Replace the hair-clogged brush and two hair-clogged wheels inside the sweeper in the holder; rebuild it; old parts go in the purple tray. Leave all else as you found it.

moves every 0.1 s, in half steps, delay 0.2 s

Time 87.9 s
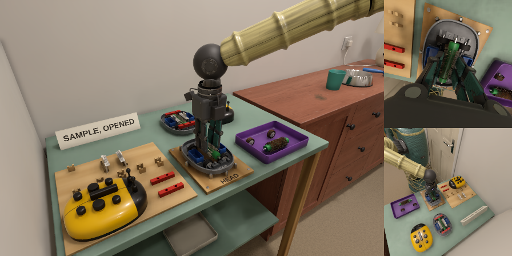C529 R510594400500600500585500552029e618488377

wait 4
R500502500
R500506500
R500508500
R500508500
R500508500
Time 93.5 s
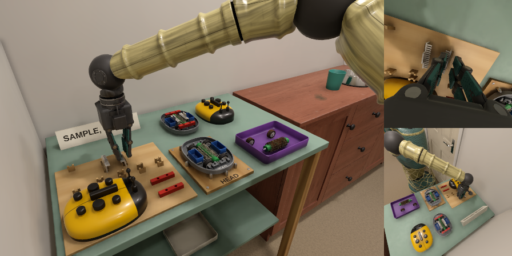C529 R446599397500600500585500553018e558503371

hold
hold
hold
R501486498
R503470499
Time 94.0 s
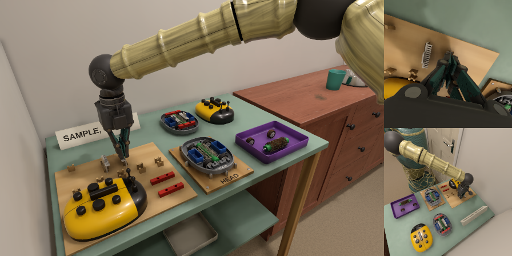C529 R446599397500600500584500554002e558503371

R517448502
R535436502e541466499
R565446504502502496500e558460501
R587466506504502493500e569458502
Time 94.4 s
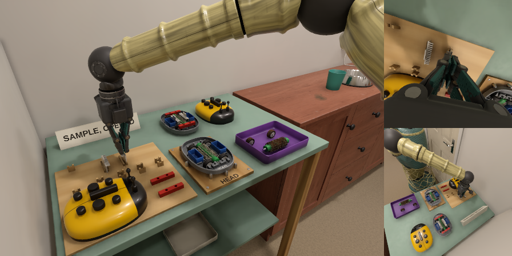C529 R449591397500600500584500554002e563498370

R597484507505500491500e574462504
R600494506505500491500e574468504
R602500507505500491500e577472504
R599500508502500492500
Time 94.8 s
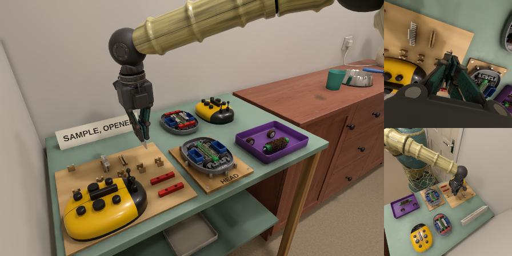C529 R468585398504600503585495553002e580489371

R601500509502500492500
R602500507504500493500
R602500507505502491500e577480499
R599502508505502491500e574488500
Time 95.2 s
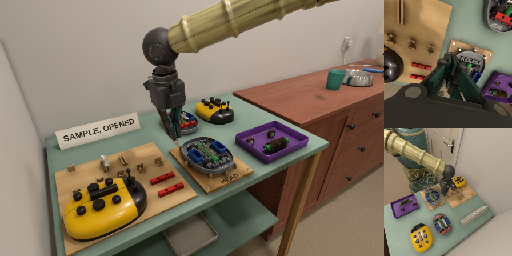C529 R490585400509599506584490553002e598484371

R586516508504500493500e561492500
R567528505503500495500e544498502
R537534503
R512532499
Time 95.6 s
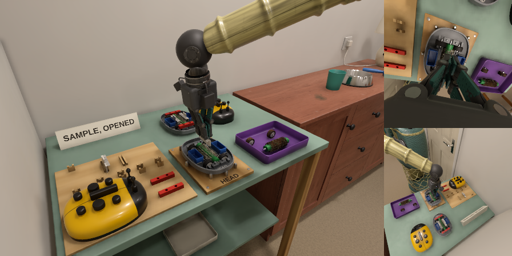C529 R511587402513599509584484552002e612482371

R500518500
R498504499
hold
hold
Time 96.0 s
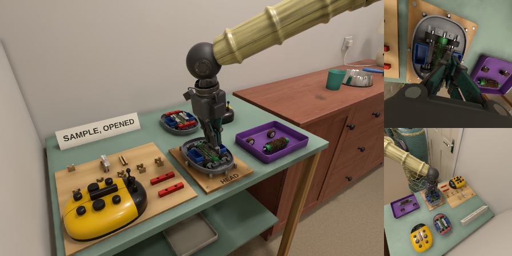C529 R513592402514599509584483552002e611483372

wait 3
R500502500
R500506500
R498510499
hold
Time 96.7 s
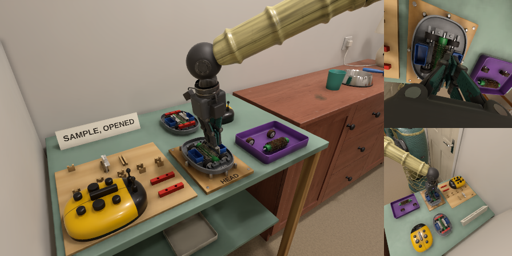C529 R514592402514599509584483552002e611483372

R496504495
R494504495500500500500
R496504495499500502500
R498502499494500508500
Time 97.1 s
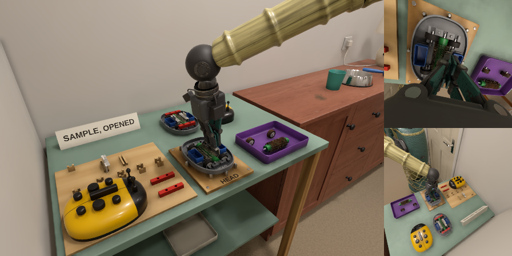C529 R513593402514599509584483552002e610483372

R504504502491500513500
R505506503490500515500e550528526
R507504504490500515500
R505504503493500514500
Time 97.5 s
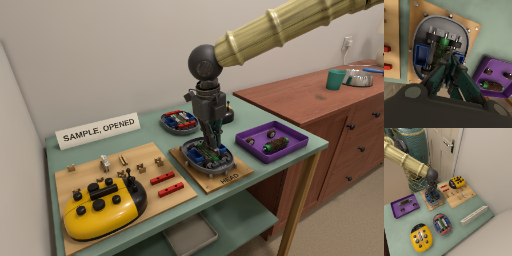C529 R514594402509599505585490552002e617486375

R504504502495500509500
R502504501
hold
R502500501
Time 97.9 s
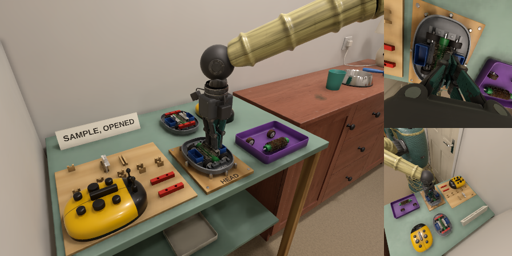C529 R515595402500600500585500553002e623490378

hold
hold
R498500499500500500500
hold
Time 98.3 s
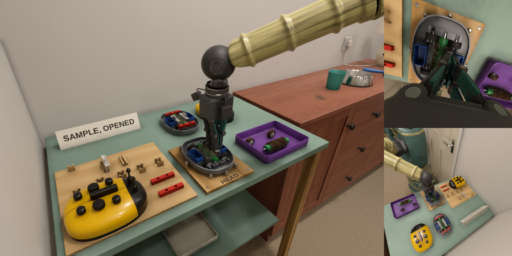C529 R515595403500600500585500553002e623490378

R498500499500500500510
R500500500500500500508
hold
hold
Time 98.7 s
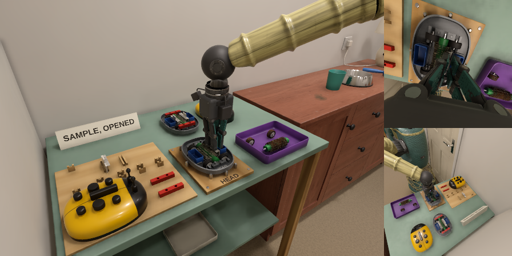C529 R515595403500600500585500553014e623490378

R499488497
R499470497
R484458496
R459456492e471488492
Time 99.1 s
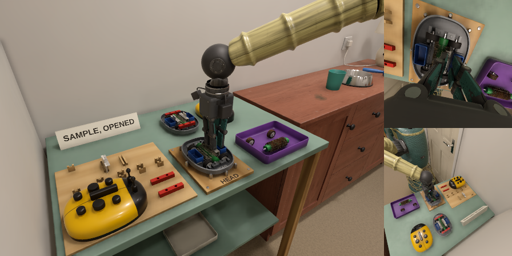C529 R515593403500600500585500553014e624489377

R432468488500500500503e443492493
R413486485e420494495
R404496482500500500507e408500495
R400500480e406504495
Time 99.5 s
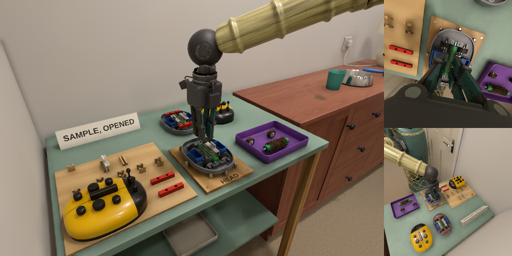C529 R501586401500600500585500553017e612487375

R404500482500500500505e408508491
R403500484e409512489
R403500484502500501504e412516488
R402500481
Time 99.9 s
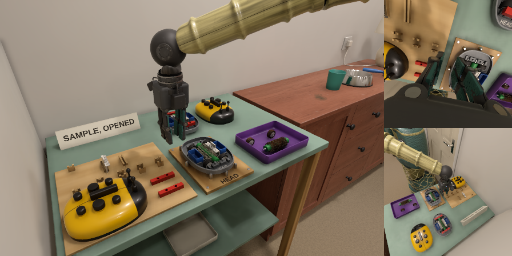C529 R479586397501600500585500553027e591488373

R402500481501500503505
R403500484
R403500484499498502504e414530483
R404500482e415534481
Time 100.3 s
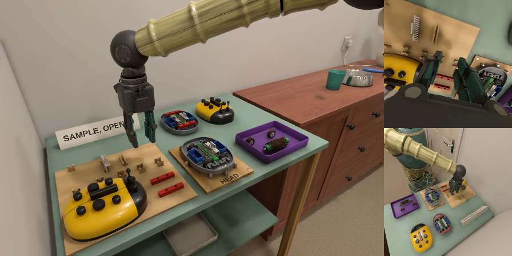C529 R457586393500600500585500553037e570492369

R412506484502500501505e419536479
R420512486e427536480
R444518491502500501503
R477520497
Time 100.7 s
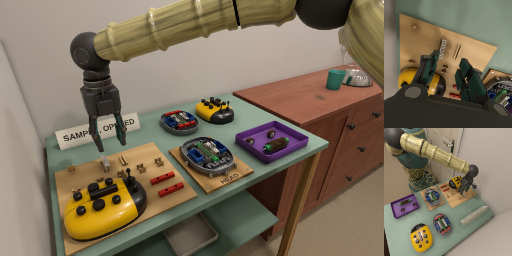C529 R436588389501600500585499553049e552501365

R498514499
R504504502499500502500
hold
hold
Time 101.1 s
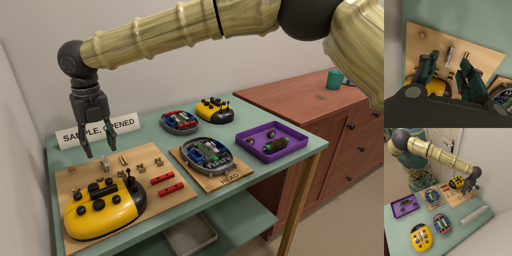C529 R434590389500600500585500553050e549503365

hold
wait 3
R498508499500500500486
R497518501500500500468
R499524502
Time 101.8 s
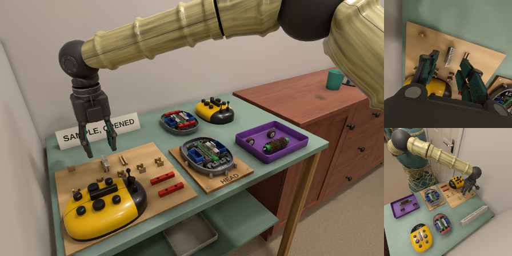C529 R434591389500600500585500553045e549503365

R499524502
R499528502
R500532500
R500520500
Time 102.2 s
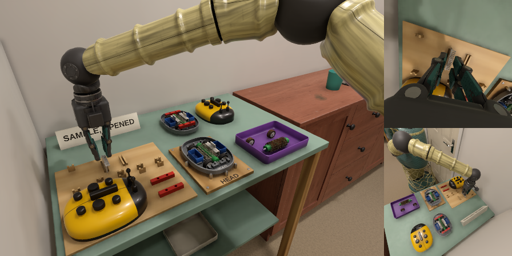C529 R434596390500600500585500553018e548505366

hold
R499498497
R499500497500500500482
R500500500
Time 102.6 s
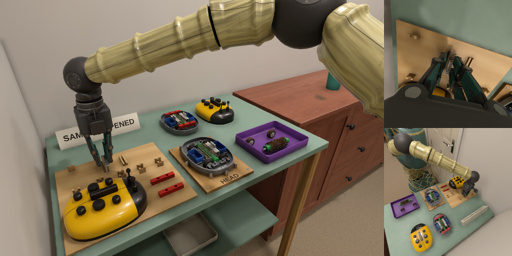C529 R434599390500600500585500553018e547506366

hold
hold
hold
hold
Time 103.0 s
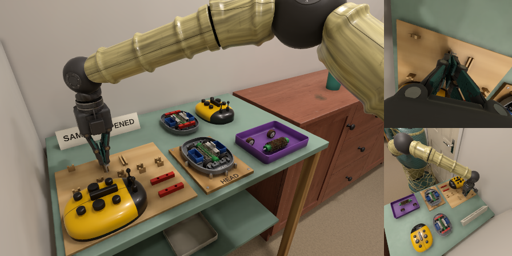C529 R434599390500600500585500553002e547506366

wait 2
R500486500
R503470499e510490498
R520446501e527474500
R541432503e547460504
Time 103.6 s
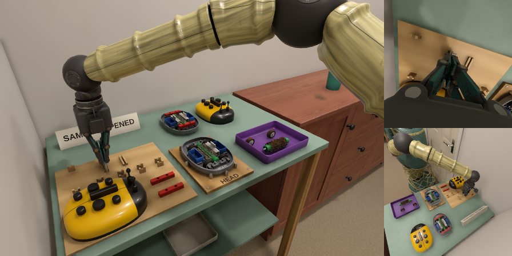C529 R434596390500600500585500553002e548505366

R571444507498500504500
R594468510496500507500
R605486511495500506500
R606496512495502506500e612478535
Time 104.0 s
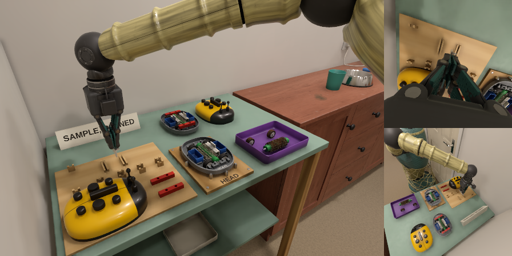C529 R449585391497600499585503553002e565495369

R606500512495502504500e615486534
R608500513495500504500
R609500511494500504500
R605500509495500504500
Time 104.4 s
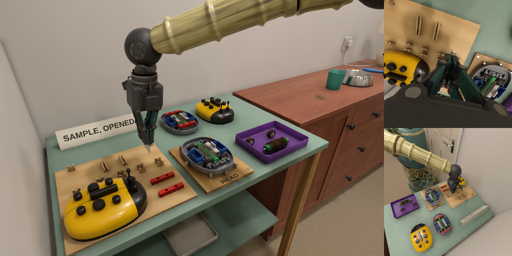C529 R472584394492600496585509553002e590490375

R606502512495500504500e616504519
R604502513495500504500e616514519
R593516512495500504500
R572528508496500503500
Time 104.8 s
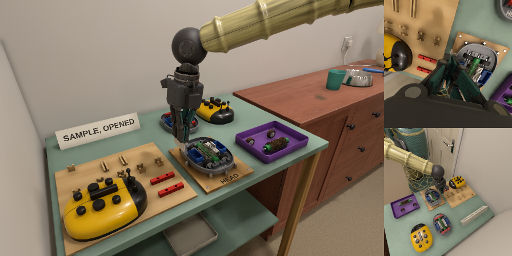C529 R496585396487599493584515552002e616491379

R540532505
R511528501
R500518500
R500506500
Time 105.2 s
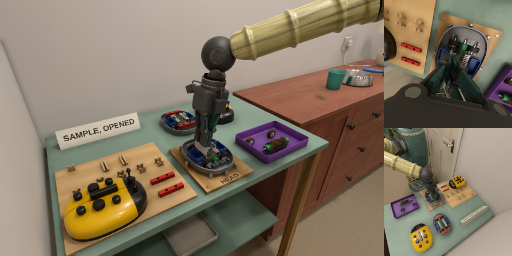C529 R506591397486599491584517552002e626494381

hold
R498498499
hold
hold
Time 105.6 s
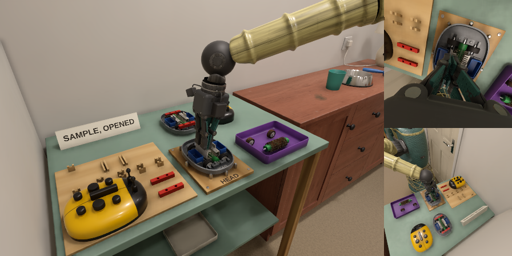C529 R506592397486599491584517552002e626494381

hold
R500502500
R500508500
R498510499
R500506500
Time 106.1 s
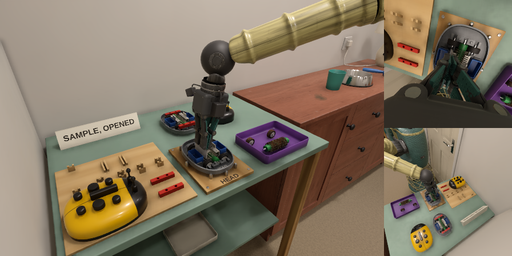C529 R506592397486599491584517552002e626494381

R504502502
R505504503
Re504506505
R500502500504500493500
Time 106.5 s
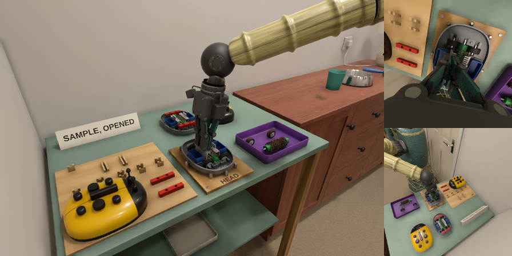C529 R507593398486599491584517552002e626494381

R496504498509500487500
R493506496510500485500
R494504495510500485500
R494504495509500487500
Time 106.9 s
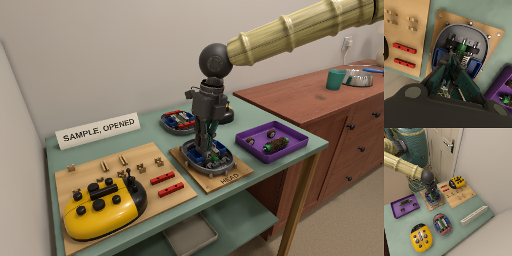C529 R506594397491600495585510552002e620491379

R494506495
R495506497502500496500
hold
hold
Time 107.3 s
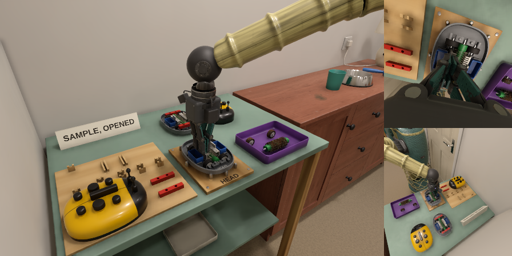C529 R505595397499600500585500553002e613488376

hold
R499500497500500500510
R499500497500500500508
hold
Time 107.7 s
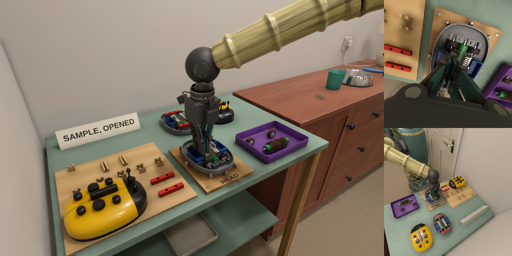C529 R505595397500600500585500553002e613488376

R500500500
R500492500
R500472500e511498497
R490460493e504492493
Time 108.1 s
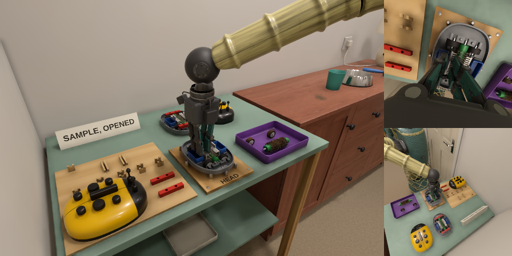C529 R505595396500600500585500553014e613487376

R467464481e477488488
R440476467500500500514e449486485
R424490459e431490485
R420500454500500500536e422494485
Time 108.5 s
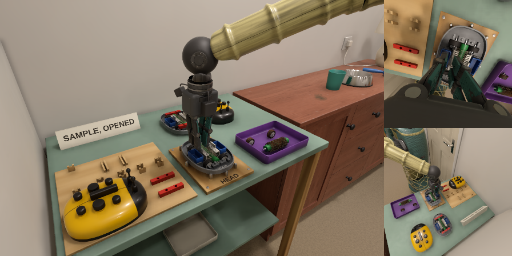C529 R500588394500600500585500553014e608485374

R417506455e421500484
R426514460500500500524e428504488
R446532470e442512495
R467540481501500503518e460514500
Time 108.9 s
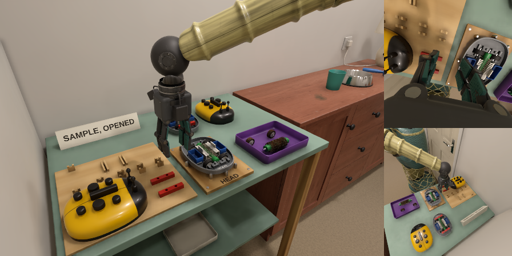C529 R482588384500600500585500552054e591485371

R485534490e480512503
R496518498
R502508501
hold
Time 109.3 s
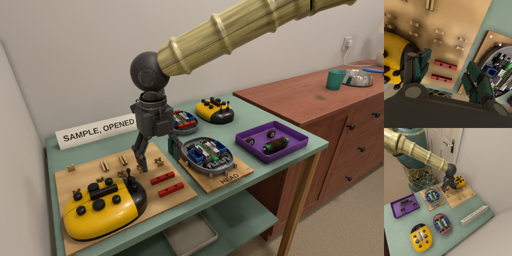C529 R476596381500600500585500553080e585487371

hold
hold
R498522499500500500497
R498544499
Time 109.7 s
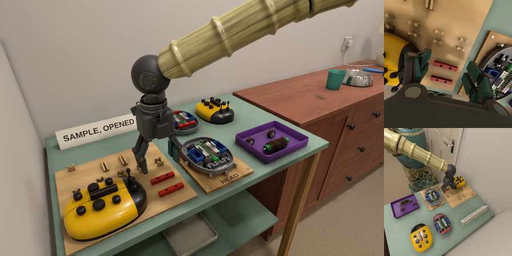C529 R476596381500600500585500553080e585487371

R498544499
R500528500
R501514498
hold
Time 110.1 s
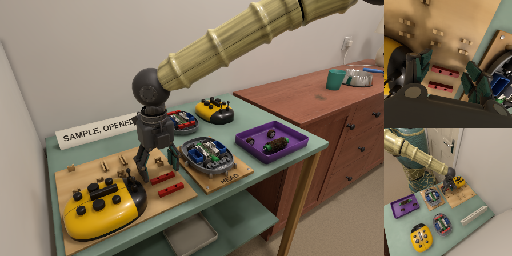C529 R475605381500600500585500553077e582490372

hold
R501498498500500500479
hold
R500500500
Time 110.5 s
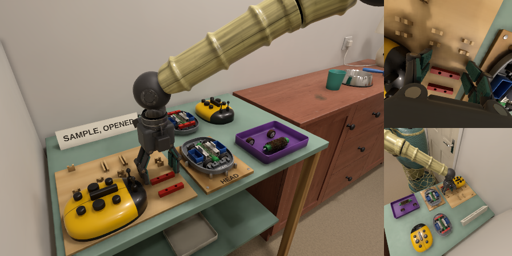C529 R476605381500600500585500553074e582490372

hold
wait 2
R500490500
R502476501e511496501
R507450508e522490500
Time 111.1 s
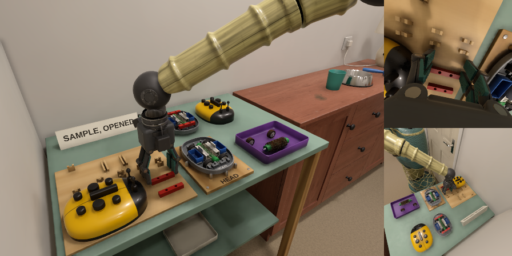C529 R476605381500600500585500553067e582490372

R514432521e535484498
R529436544e546490506
R544454568e554500514
R553478581e554508521
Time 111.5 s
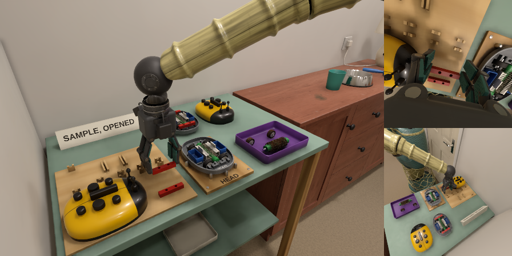C529 R478593384499600500585500553067e590487372

R555492585e551516524
R555498582e546518524
R555502582e543520522
R547514571e534522522
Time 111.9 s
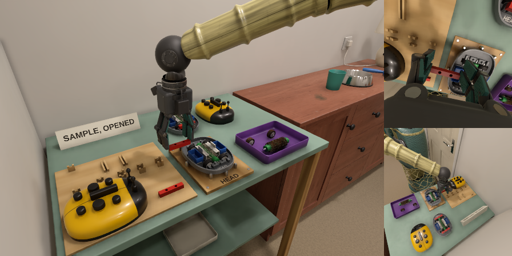C529 R490589402499600500585501553067e602490377

R535528554e521522520
R518532530e507516513
R505526507e496510507
R499514497
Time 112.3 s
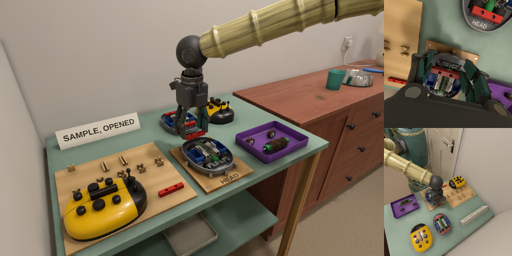C529 R499593416500600500585500553067e608495382

hold
R500500500
hold
hold
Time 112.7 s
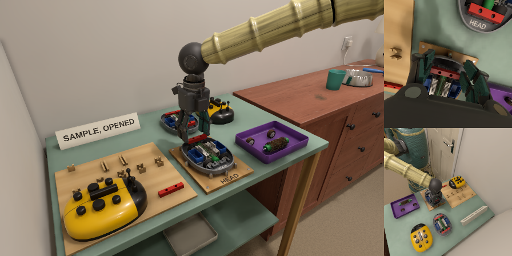C529 R499596416500600500585500553067e607495382

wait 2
R499502497
R499506497
R500510500
R499508502
